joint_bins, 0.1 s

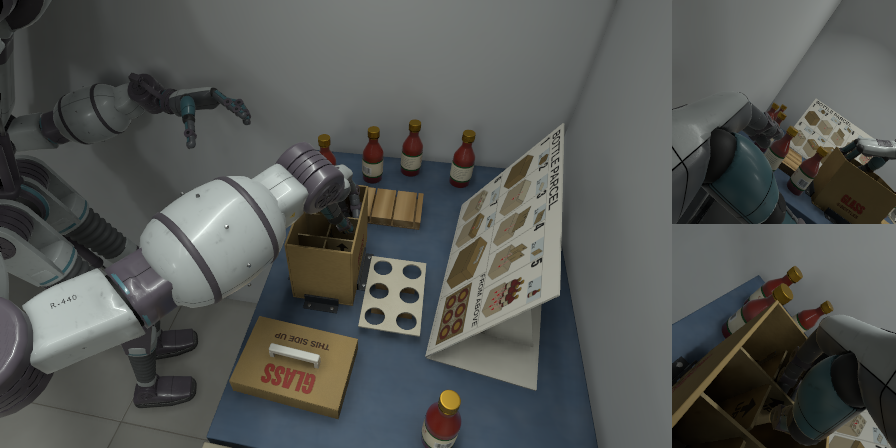R joints 52 65 -46 107 85 -51 -50, 657 -310 120, 30 -5 -95, 30 95 4, 8, tips 22 42 153, 30 72 154, 5 70 154. L joints -19 5 0 138 66 -38 11, 407 46 144, 29 -91 -28, -94 -23 -24, 119, tips 21 13 152, 30 -130 154, 6 -130 154. Torso joints 539. Camera 528 -943 776, 11 69 -72, 98 -20 -3

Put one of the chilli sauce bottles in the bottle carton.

129 128 128 128 128 127 128 21 128 128 128 128 128 128 128 128 128 128 128 128 128 128 128 128 255 128 128 128 128 128 128 128 128 128 128
